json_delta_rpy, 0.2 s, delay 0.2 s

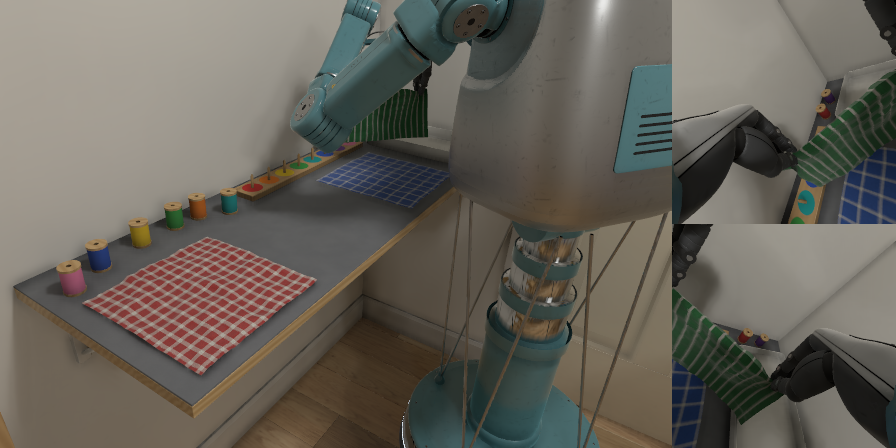R 495 33 180, 8 -1 -100, 100 -3 8, 0, tips 15 37 124, 21 45 124, 5 46 125. L 507 232 181, 7 0 -100, -100 5 -7, 0, tips 16 -38 124, 22 -49 125, 4 -44 124. Base. Camera -620 702 461, 82 -33 -47, -36 -93 3

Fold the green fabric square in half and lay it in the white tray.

{"right": {"position": {"x": -4.9, "y": -12.7, "z": 3.2}, "rotation": {"roll": 0.0, "pitch": -1.4, "yaw": -3.3}}, "left": {"position": {"x": 11.6, "y": -18.7, "z": 1.9}, "rotation": {"roll": -0.1, "pitch": -1.1, "yaw": -4.8}}}
